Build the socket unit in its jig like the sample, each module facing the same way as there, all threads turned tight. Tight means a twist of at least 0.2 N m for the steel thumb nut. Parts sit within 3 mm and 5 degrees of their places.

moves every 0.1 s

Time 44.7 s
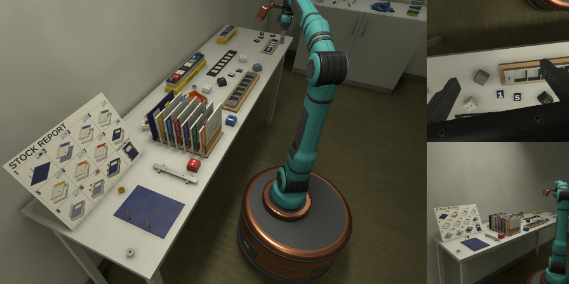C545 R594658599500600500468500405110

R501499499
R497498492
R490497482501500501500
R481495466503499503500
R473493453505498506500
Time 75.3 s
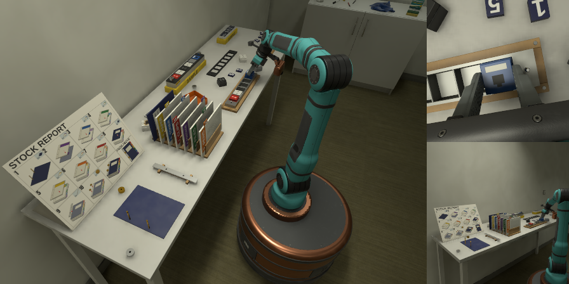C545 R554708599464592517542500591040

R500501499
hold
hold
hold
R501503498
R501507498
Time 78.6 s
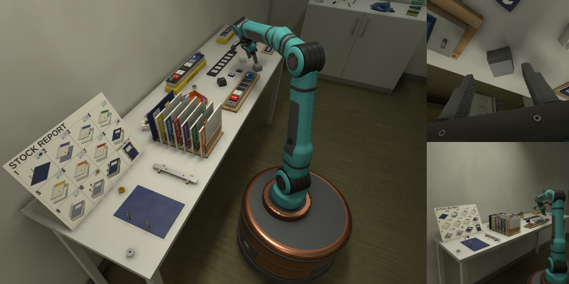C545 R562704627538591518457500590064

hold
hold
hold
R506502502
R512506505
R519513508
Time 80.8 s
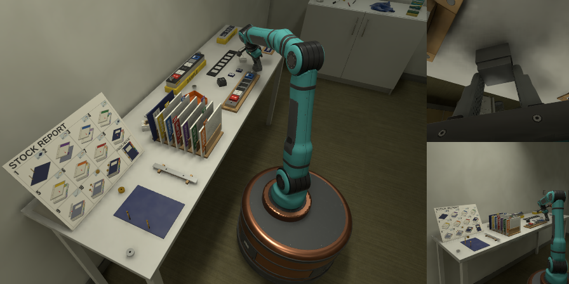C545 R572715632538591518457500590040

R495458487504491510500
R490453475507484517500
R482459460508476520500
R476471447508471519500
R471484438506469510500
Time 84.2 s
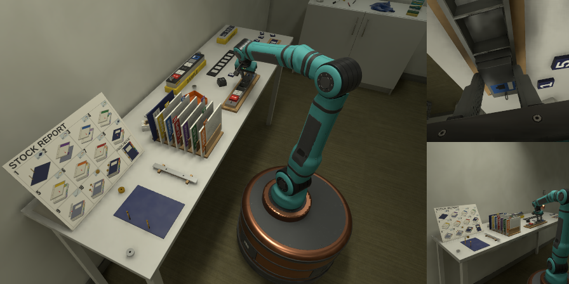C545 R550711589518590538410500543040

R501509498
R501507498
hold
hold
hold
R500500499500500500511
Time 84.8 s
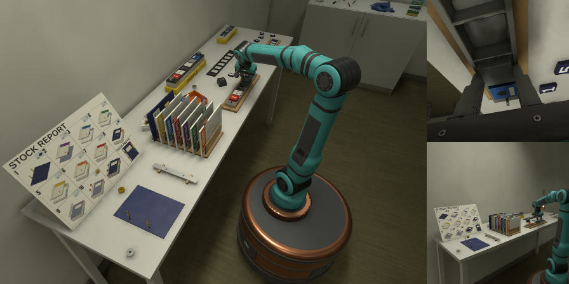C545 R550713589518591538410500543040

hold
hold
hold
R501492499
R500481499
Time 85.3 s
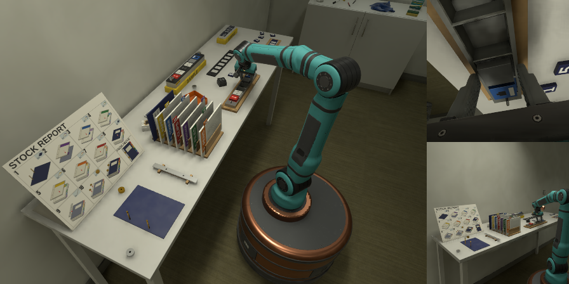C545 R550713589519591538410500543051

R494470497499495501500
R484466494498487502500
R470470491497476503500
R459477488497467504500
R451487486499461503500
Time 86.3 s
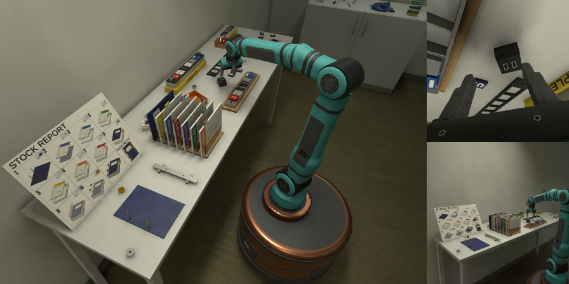C545 R520703581488591539405500470064

R486503495
R494501497
hold
hold
hold
R498503505
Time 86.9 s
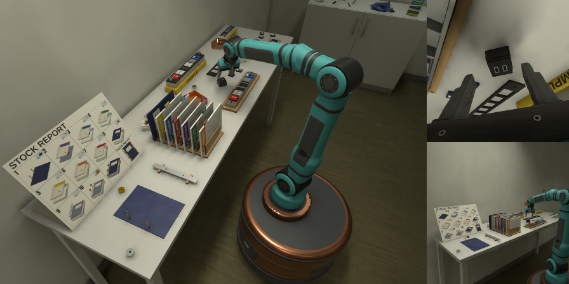C545 R518703581487591539405500468064

R496507511
R493514518
R492520522
R493523520500499500500
R494524517
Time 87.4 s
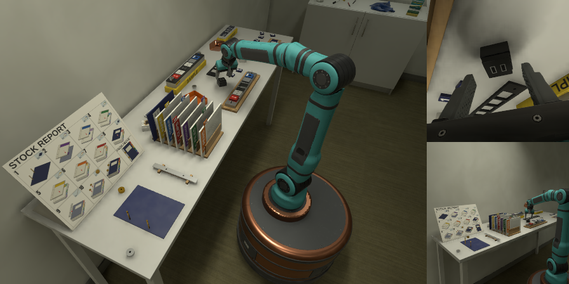C545 R515708587487591539405500468064

R497518510
R498512505
hold
hold
hold
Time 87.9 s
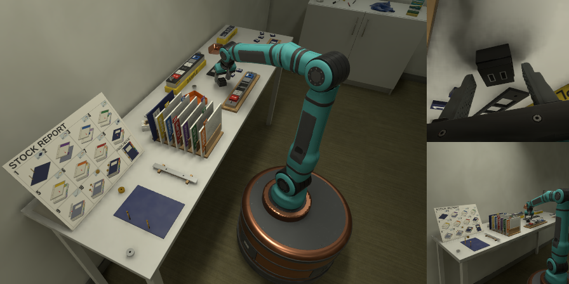C545 R514715591487591539406500467064

hold
R501498499500500500460
R501498499500500500460
R501498499500500500460
R500499499500500500460
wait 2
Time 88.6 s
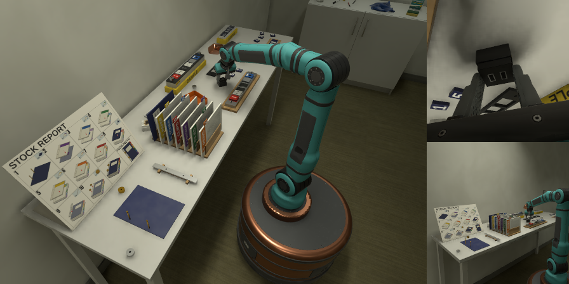C545 R514715591487591539406500467040

R501492499
R502479498500501501500
R508465493499507502500
R518454483497517504500
R529456473495527505500
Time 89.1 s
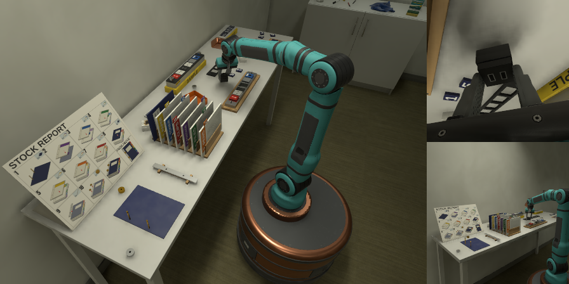C545 R516706589488591538404498474040

R539465464495535505500
R545479458497539502500
R548490456499541497500
R545500458501537494500
R538509464502530492500
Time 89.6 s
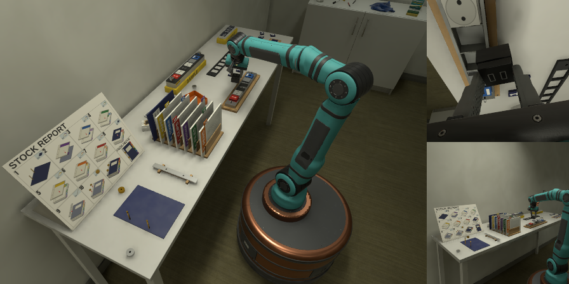C545 R533698573505593537404495526040

R527515475502520493500
R516518485
R507516493
R503512498
R501506499
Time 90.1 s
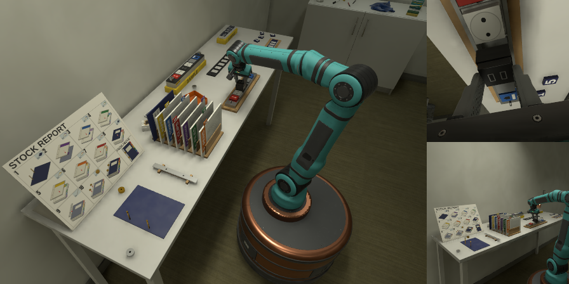C545 R539704566517591537409500542040

hold
hold
hold
R501502499
R501505500
R501506500
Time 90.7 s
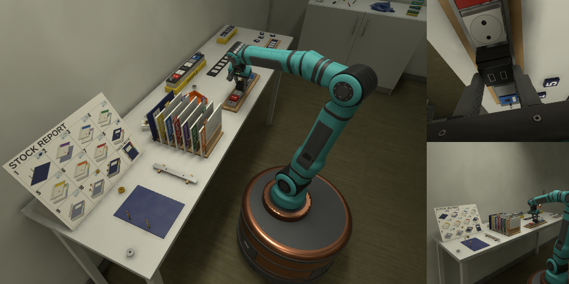C545 R539706566517591537409500542040

R501506500
R501506499501500500500
R501505499
R500503499
hold
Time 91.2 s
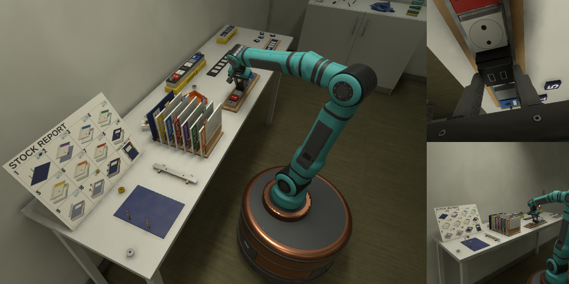C545 R539708566518591538409500542040

hold
R501500499
hold
R501499499
R501501499
R501505499
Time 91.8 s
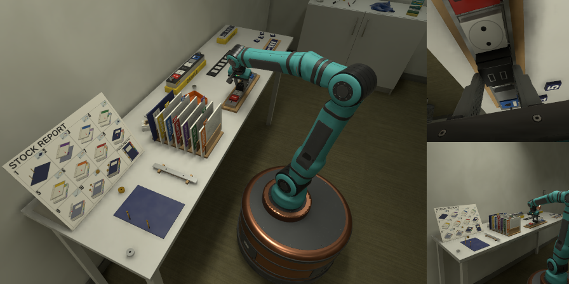C545 R539709566517591538409500542040

R501509499
R501511499
R500510499
R500508499
R500505499
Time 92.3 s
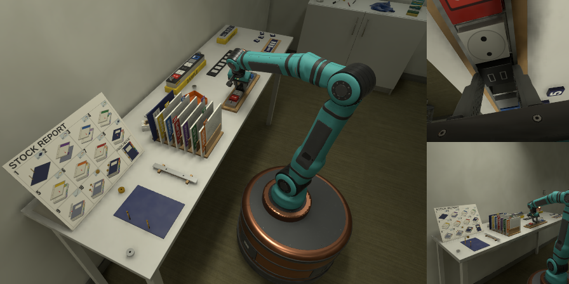C545 R539713566518591538409500542040

hold
hold
R501500499500500500511
hold
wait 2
R501497499
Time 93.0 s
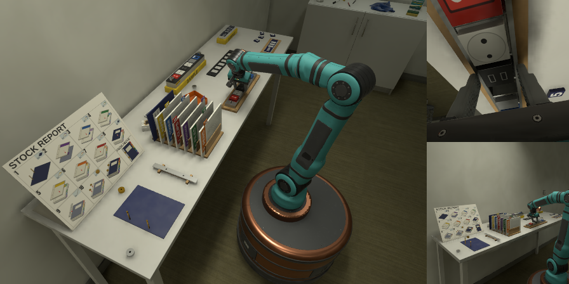C545 R539714566518591538409500542051

R501487500
R501475503500500501500
R503468518499498505500
R505469535499495509500
R508476553499489515500
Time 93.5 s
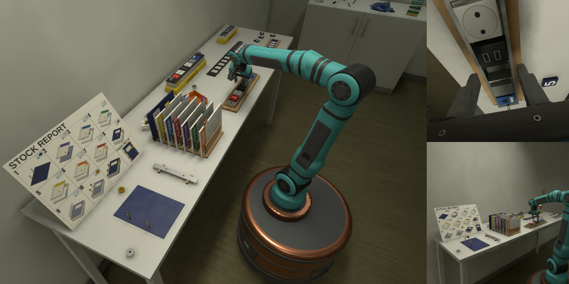C545 R540707569515592537409498541051

R509483565500485518513
R511489573501483516500
R511494577503482512500
R512497579504483504500
R512499580505484498500
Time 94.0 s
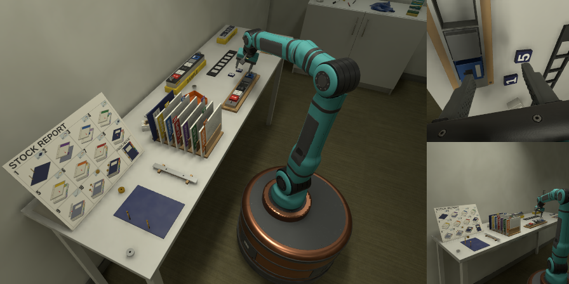C545 R544701600487592537404479519064

R511500580506485491500
R511502580507486488500
R511503579507486486500
R511504577506488486500
R510504571505491489500
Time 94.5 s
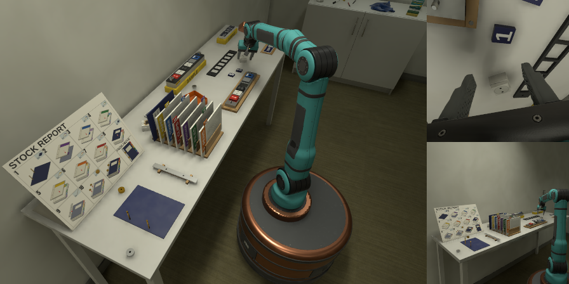C545 R549702633493591542400493497064

R508504560504494493500
R506502542
R504500524
R502499511
hold
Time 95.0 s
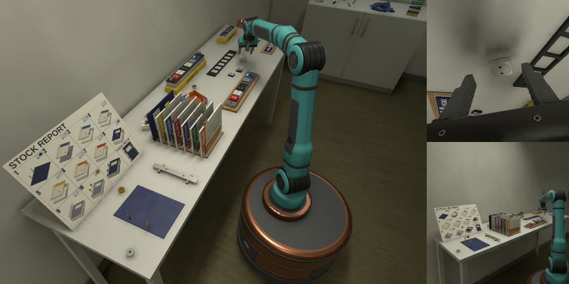C545 R552704650496590544400500492064

hold
hold
hold
R500502505
R499506512
R498513520
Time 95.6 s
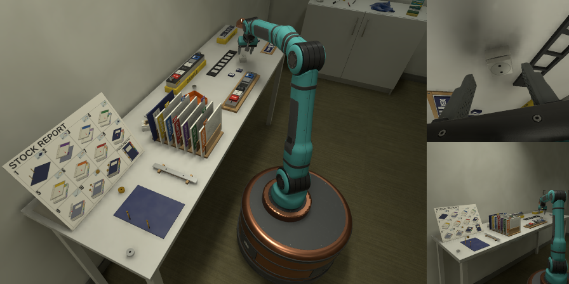C545 R552704651496589544400500492064

R497518525500501500500
R498522523
R498523519
R499517512
R499511506
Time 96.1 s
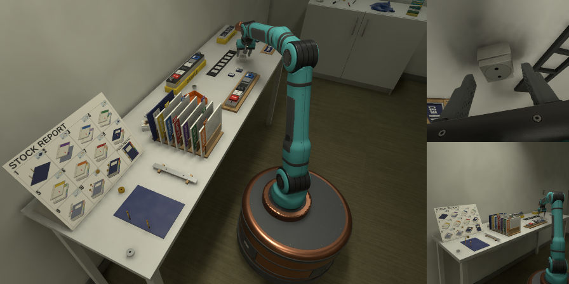C545 R551713661497590544400500493064

R500504502
hold
hold
hold
R501499499500500500460
R501499499500500500460
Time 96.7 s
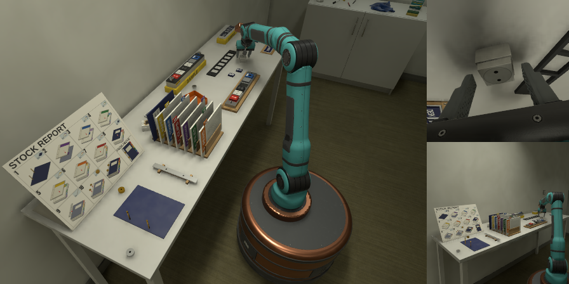C545 R551715662497590544400500493062

R501499499500500500460
R500498499500500500460
hold
hold
R501490498
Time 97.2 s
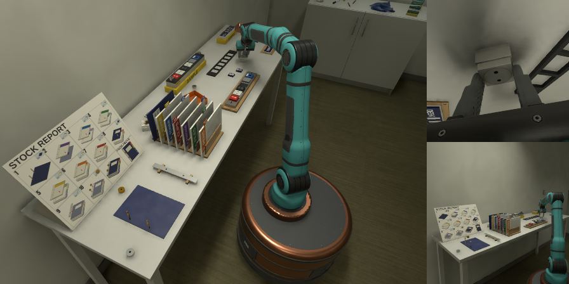C545 R551715662497590544400500493040

R501477497
R500462488500501501500
R499453474499503503500
R498455454498506507500
R498466436497509511500
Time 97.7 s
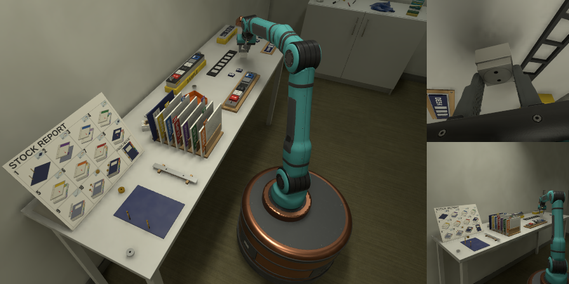C545 R550704658496590544400498495040

R497479424496511513500
R497490418496513513500
R496496416495513511500
R496499415495514510500
R496500415495515506500
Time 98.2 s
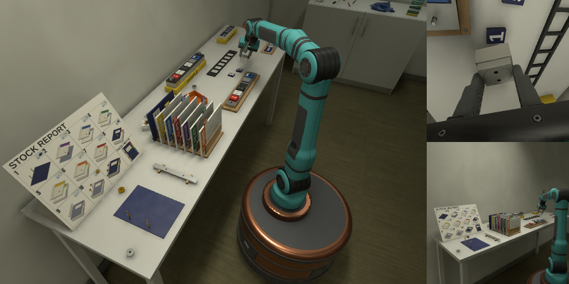C545 R548697623487590541403480514040

R497500416497516500500
R496501417498517491500
R496501418500517484500
R497504425501515481500
R498508435502512483500
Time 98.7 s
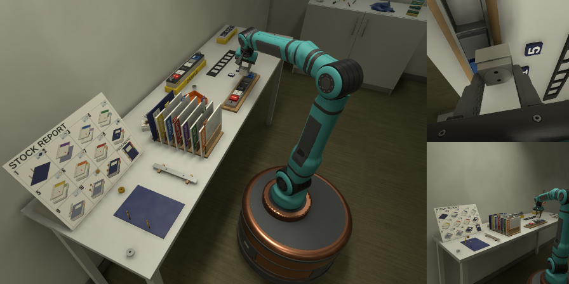C545 R545698593503592540407488534040

R499512452502507488500
R499515472
R500513487
R500510496
hold
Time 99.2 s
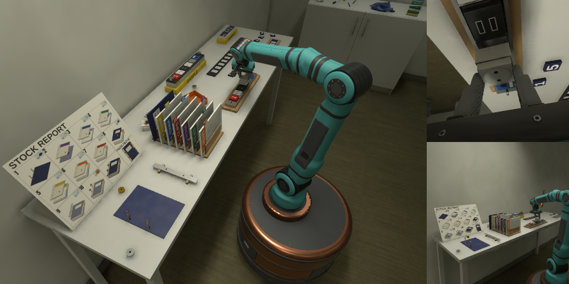C545 R545703577519589541409500542040

R500502499
hold
hold
hold
R501502500
R502505501
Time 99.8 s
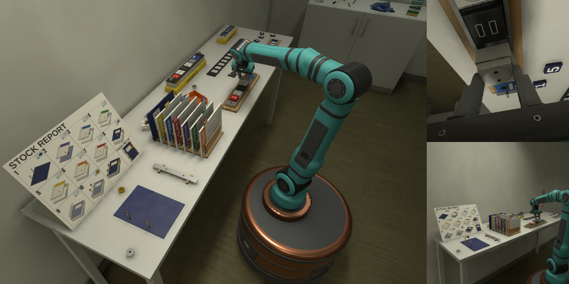C545 R545705577519589541409500542040

R502507501
R502507501
R501507500
R501506499
hold
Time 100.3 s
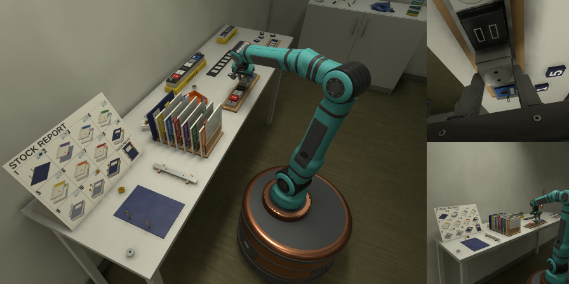C545 R545708578519589541409500542040

hold
hold
R501499499
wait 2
R501503499
R501507499
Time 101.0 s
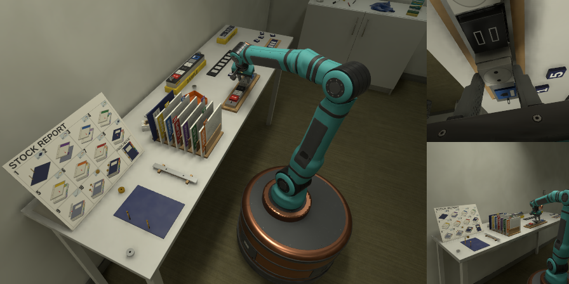C545 R545709578518589541409500542040

R501511499
R501511499500500499500
R501509499
R501507499
R501504499
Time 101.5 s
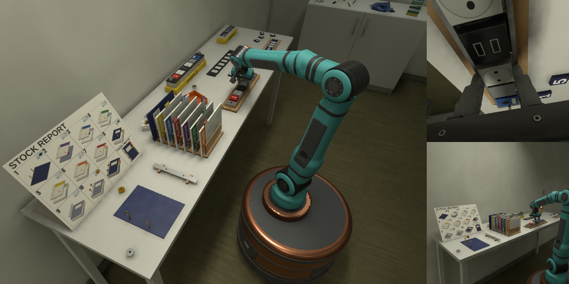C545 R545714578519589541409500542040

hold
hold
R501501499500500500511
hold
hold
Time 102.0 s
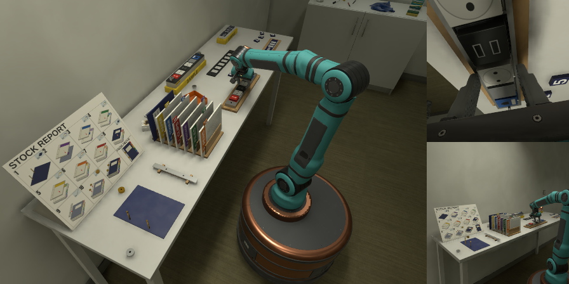C545 R545714578519589541409500542050

hold
R501493500
R500481501
R495469511499500504500
R487464527498499510500
R478467546497497518500
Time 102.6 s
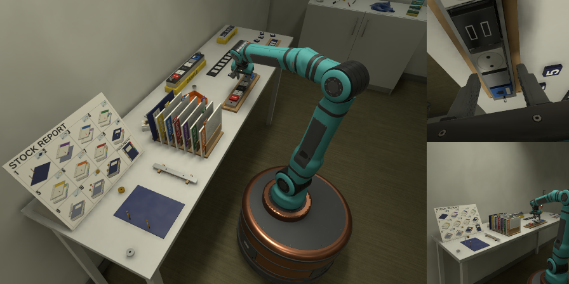C545 R543706581515590540409497542051

R472475561497495526500
R470483571498495527525
R470489577500497522500
R470493579501499511500
R469497579502501499500
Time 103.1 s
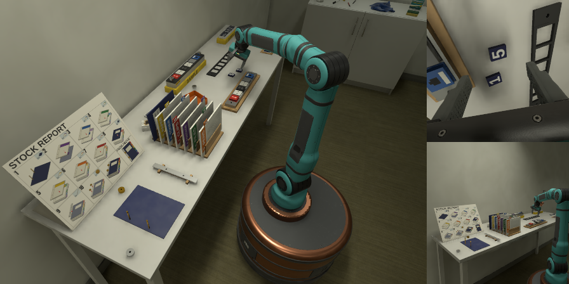C545 R532699609486592538412471538076

R468502576503503487500
R467507572503505478500
R466513563503506475500
R466519552503506477500
R472519536502504484500
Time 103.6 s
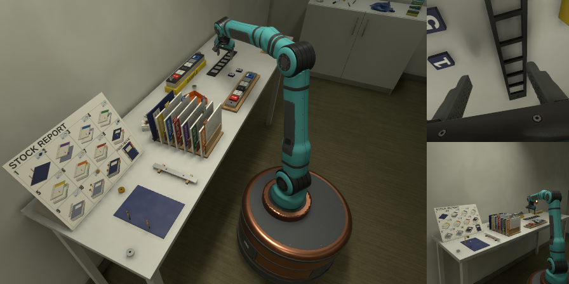C545 R519703638512591539410493543076

R481515520502502491500
R491508508501501496500
hold
hold
R499499499
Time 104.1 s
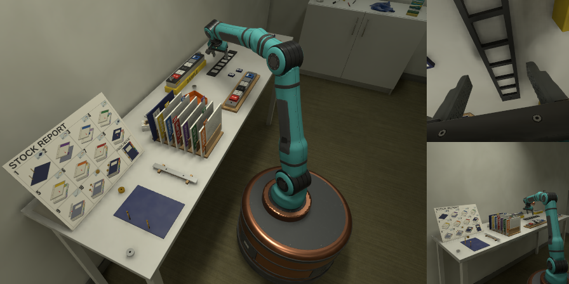C545 R514708644520590540410500544076

hold
hold
R503503505
R507509512
R510517520
